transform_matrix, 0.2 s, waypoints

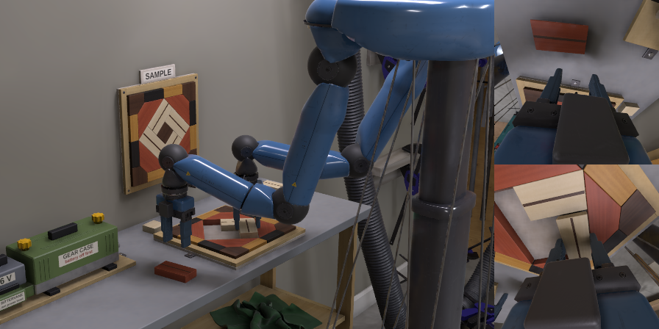R 408 127 53, -2 -2 -100, -70 -71 3, 49. L 448 370 72, -1 -1 -100, 100 5 -1, 54. Base. Camera -868 1646 852, 61 -73 -30, -76 -64 0
right matrix: 0.711 -0.703 -0.018 0.408 -0.703 -0.711 -0.023 0.127 0.003 0.029 -1.000 0.053; gripper: 0.049
left matrix: -0.050 0.999 -0.005 0.448 0.999 0.050 -0.013 0.370 -0.013 -0.006 -1.000 0.072; gripper: 0.054
base: 0.000 0.000 0.000

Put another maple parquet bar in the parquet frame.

right matrix: 0.711 -0.701 -0.059 0.410 -0.704 -0.708 -0.058 0.129 -0.002 0.083 -0.997 0.044; gripper: 0.039
left matrix: -0.050 0.999 -0.005 0.448 0.999 0.050 -0.013 0.369 -0.013 -0.006 -1.000 0.072
